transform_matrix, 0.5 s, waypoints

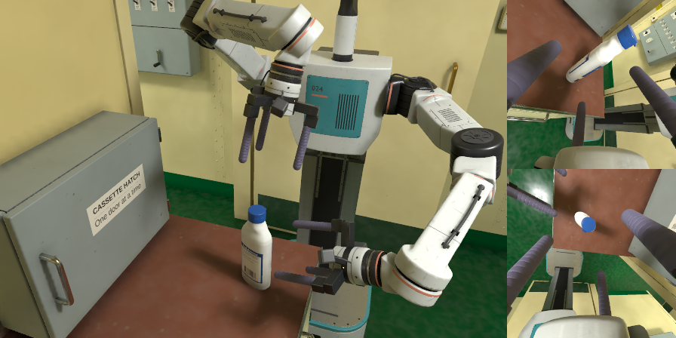R 653 -71 339, 24 -14 -96, 84 -48 27, 116. L 726 21 154, -28 -90 -34, -56 -14 81, 116. Camera 1326 123 707, -82 -27 -50, -32 95 1
right matrix: 0.496 0.836 0.235 0.653 0.868 -0.477 -0.136 -0.071 -0.002 0.272 -0.962 0.339; gripper: 0.116
left matrix: 0.777 -0.565 -0.278 0.726 -0.420 -0.137 -0.897 0.021 0.469 0.814 -0.344 0.154; gripper: 0.116

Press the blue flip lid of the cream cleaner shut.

right matrix: 0.496 0.836 0.236 0.652 0.868 -0.477 -0.137 -0.070 -0.002 0.273 -0.962 0.339
left matrix: 0.777 -0.565 -0.278 0.725 -0.420 -0.137 -0.897 0.020 0.469 0.814 -0.344 0.153
